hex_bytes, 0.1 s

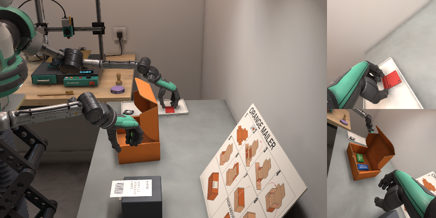R -125 571 993, 8 99 11, 62 -14 77, 30, tips 15 24 124, 21 69 126, 5 69 126, -13 70 121, -28 72 109. L 22 689 1558, 2 100 2, -99 2 -13, 30, tips 14 -23 124, 22 -72 126, 4 -64 124, -13 -63 122, -28 -65 109. Base. Camera 1571, 0 41 91, 100 1 0

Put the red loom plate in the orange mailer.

800800800800800800AF08008008008008008008008008008008008008008008007FA7FF7A4800800800D60800811800800800800800800800800800800800800800800800800
